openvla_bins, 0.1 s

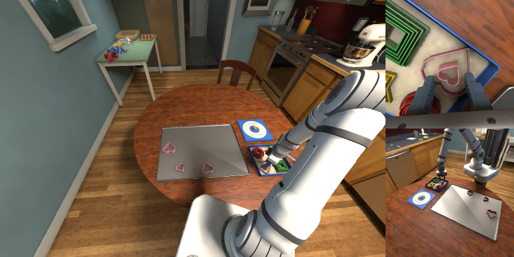R 445 208 763, 0 66 75, -72 52 -46, 41. Base. Camera 1517, 0 -66 -75

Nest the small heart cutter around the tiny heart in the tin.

117 126 125 128 137 138 138 128 128 128
